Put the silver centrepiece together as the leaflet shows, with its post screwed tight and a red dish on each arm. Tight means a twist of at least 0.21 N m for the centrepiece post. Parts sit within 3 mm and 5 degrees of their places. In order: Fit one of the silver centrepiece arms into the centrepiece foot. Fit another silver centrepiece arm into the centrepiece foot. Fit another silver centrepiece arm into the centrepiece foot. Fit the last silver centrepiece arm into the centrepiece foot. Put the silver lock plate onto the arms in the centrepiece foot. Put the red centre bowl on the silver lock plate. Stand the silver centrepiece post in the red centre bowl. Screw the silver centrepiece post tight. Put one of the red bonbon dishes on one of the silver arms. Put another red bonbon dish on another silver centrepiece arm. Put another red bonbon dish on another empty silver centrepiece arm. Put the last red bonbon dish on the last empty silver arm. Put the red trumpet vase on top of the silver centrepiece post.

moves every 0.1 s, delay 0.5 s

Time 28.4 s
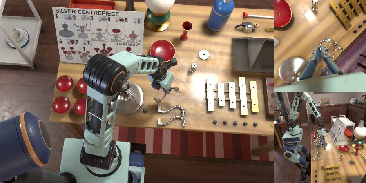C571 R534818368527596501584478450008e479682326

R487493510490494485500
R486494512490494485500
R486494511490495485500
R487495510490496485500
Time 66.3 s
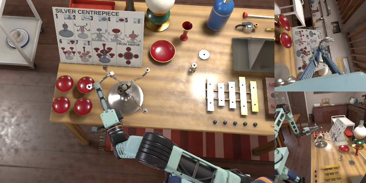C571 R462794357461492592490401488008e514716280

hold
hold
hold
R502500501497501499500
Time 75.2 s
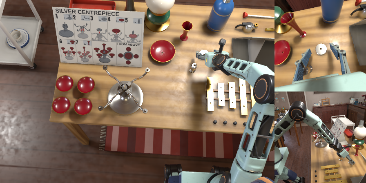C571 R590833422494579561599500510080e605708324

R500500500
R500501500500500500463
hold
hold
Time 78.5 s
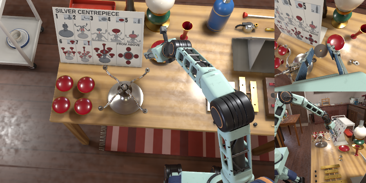C571 R518794401470585543583501556056e565689301

R474496466502495501500
R479500468502495501500
R487508474502496501500
R495513481502497501500
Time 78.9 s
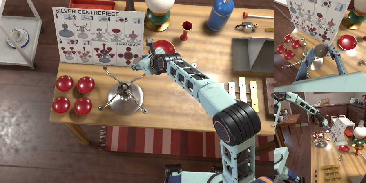C571 R502788386462582543576501564056e565683291

R499510489
R501503496
hold
hold
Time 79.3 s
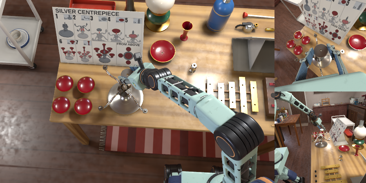C571 R491786370458580543571500570056e565680283

R496505501500500501500
R493510502
R495511502500500501500
R498509500
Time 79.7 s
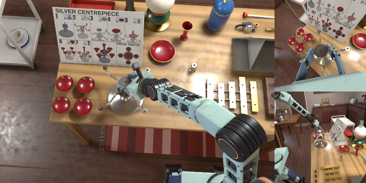C571 R490790365456579543569499572056e565680283

R500506499
R501504500
R500503500
R500503499
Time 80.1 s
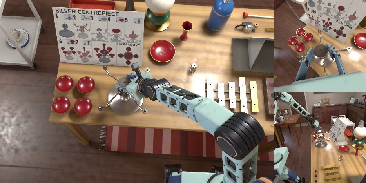C571 R489792365455578543569500572056e564681285

R500504500
R499505500
hold
hold
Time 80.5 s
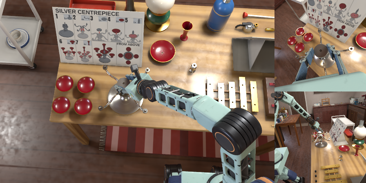C571 R488795365455578543569500572056e564682288

hold
R499502500
R499506500
R499509500
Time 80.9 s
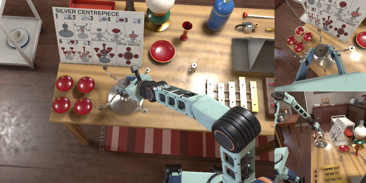C571 R488797365455578543569501572056e564682289

R499510500
R499509500
R499508500
R499507500
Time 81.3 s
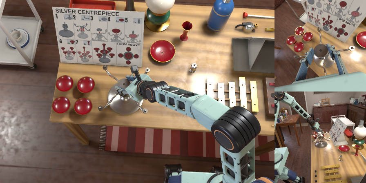C571 R488798365455578543569500572056e564682289

R499505500
hold
hold
R499502500500500500516
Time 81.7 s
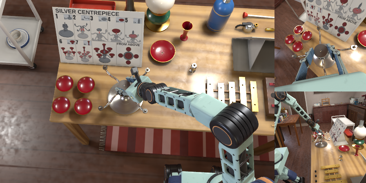C571 R488802365455578543569500572056e563684292

hold
hold
hold
hold
hold
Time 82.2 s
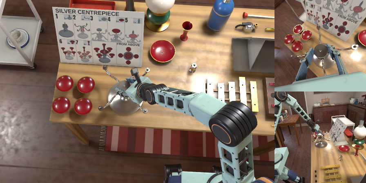C571 R488803365455578543569500572056e563685293

R502495498
R506485494
R510476490
R513471488
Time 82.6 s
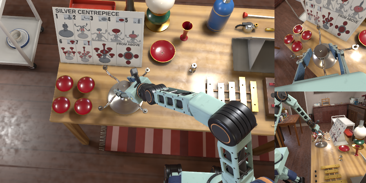C571 R488803365455578543569500572072e563685293

R511477490
R505489496
hold
hold
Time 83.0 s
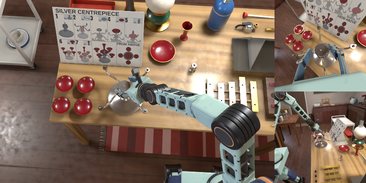C571 R490799364455578543569500572072e564683291

hold
R496500512500500500540
R493499526500501500540
R499495536500503500540
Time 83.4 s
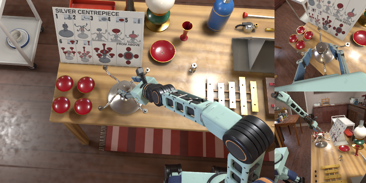C571 R493792360455578543569500572072e569679282

R510490539500505499540
R521491542500508499540
R525497541500510499530e490506508
R531505541501512498500
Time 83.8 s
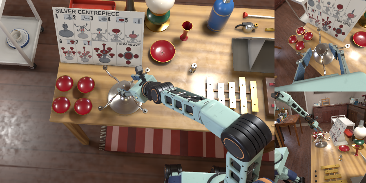C571 R492791364455578543569500572077e568679283

R532510537502512499500
R535515536503513500500
R536517534503513500500
R535519533504512501500
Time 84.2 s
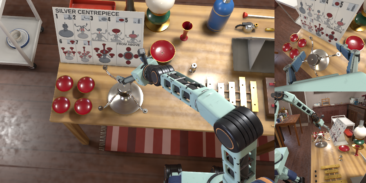C571 R497789381460579546576500565129e565682289

R534521532504511502500
R534524531504511502500
R531527529505510503500
R527531525505508503500
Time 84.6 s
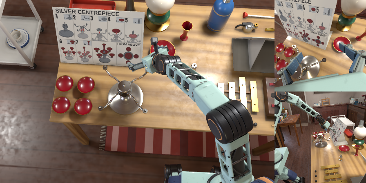C571 R511793398470578554586498550138e561686295

R524534521504506503500
R516535515
R511534510501502501500
R507530507501501501500
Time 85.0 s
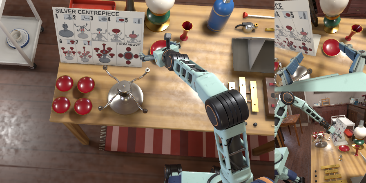C571 R525803412478575563594498535138e562691304

R505525505
R503515502
R501505500
hold
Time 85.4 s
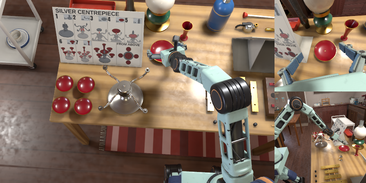C571 R534818420480571567596500528138e569701318

hold
R501512507
R501524514
R499530516500500499500
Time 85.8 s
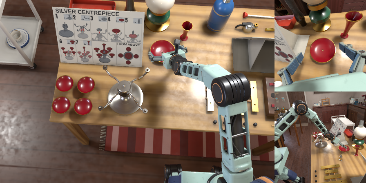C571 R536826422480570568596500527138e572708325

R497526514
R497521511
R498517509
R498509505
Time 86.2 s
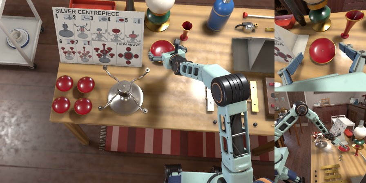C571 R536829424480571568596500527138e572709326

hold
hold
R500500499500500500482
hold
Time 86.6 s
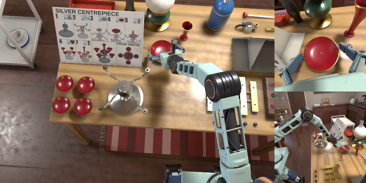C571 R535840430481571568596500527138e571720333

hold
hold
hold
hold
hold
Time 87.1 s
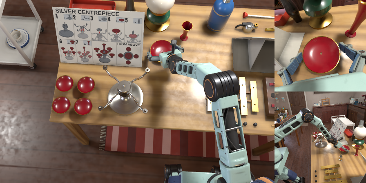C571 R535842430481571568596500527137e570723334

hold
R500487495500498500500
R500473488500496500500
R501461484501495500500
R501458481501494499500
R500454479500492499500
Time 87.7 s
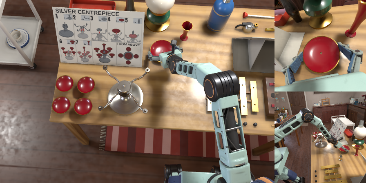C571 R535842430481571568596500527128e570723334

R498452478500491499500
R494453477500491499500
R488455474500490499500
R481459473500490500500
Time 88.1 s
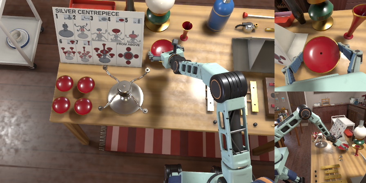C571 R535832426478570568595499532128e574714330

R474463473500490500500
R466469472499490500500
R461475473499491500500
R458480473499491500500
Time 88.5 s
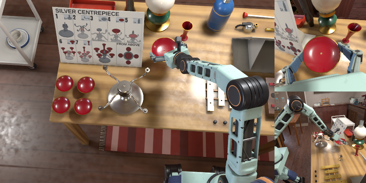C571 R534812416471570565590498543128e582698318

R456484473499491501500
R456486472499492501500
R458488471499493501500
R460492467499494501500
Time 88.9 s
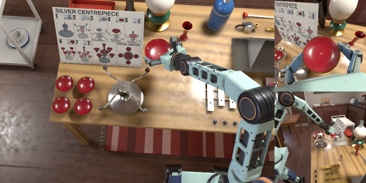C571 R523796404462570560583497556128e585689307

R466496466499495501500
R474501465
R481505466500498500500
R486508469
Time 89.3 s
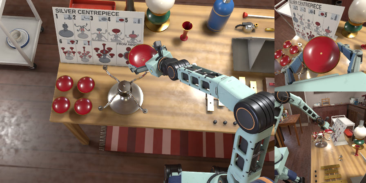C571 R505789392454571554575498566128e580685300

R492508477
R496506487
hold
hold
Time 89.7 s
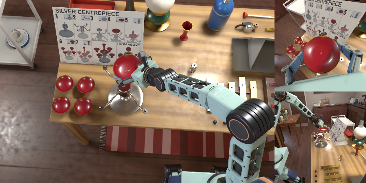C571 R491787377450571550570500571128e573682293

R500499500
R500500500
R499506499
R499512499500500501500
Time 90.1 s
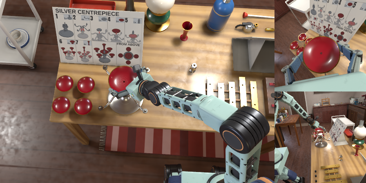C571 R487790367450571550570499572128e569681288

R500513499
R501510499
R500506499
R500504500
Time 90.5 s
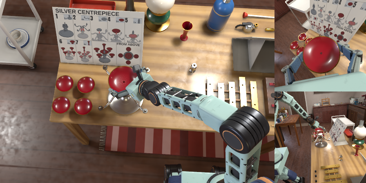C571 R487790367449571549570500572128e569681288

R500504500
R500503500
R500503499
R500504499
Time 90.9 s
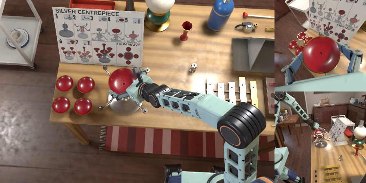C571 R487795367449570549570500572128e568683292

hold
hold
hold
R500502500
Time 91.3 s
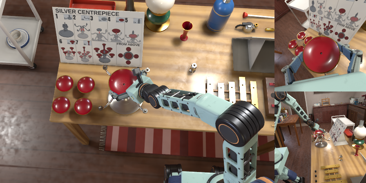C571 R487797367449570549570500572128e567683293

R499504500
R499506500
R500506500
R500505500
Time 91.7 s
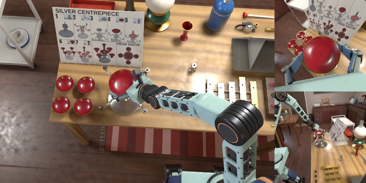C571 R487798367449570549570500572128e567684293

R500504500
hold
hold
R500501500500500500515
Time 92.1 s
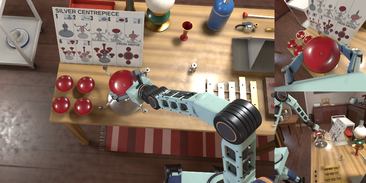C571 R487800367449570549570500572128e566684294

hold
R500500500
hold
R500498499
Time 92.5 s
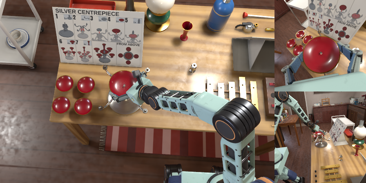C571 R487801367449570550570500572128e566685296

R504491495
R509483491
R513475488
R514475487
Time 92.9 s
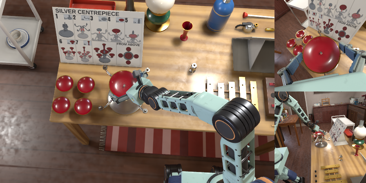C571 R487801367449570550570500572138e566685296

R509484491
hold
hold
R500500501
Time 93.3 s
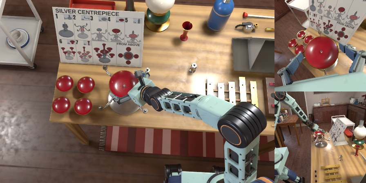C571 R489796364449570550570500572138e568683292

hold
R501498502499500500460
R503492512497501500460
R507486523495503501460
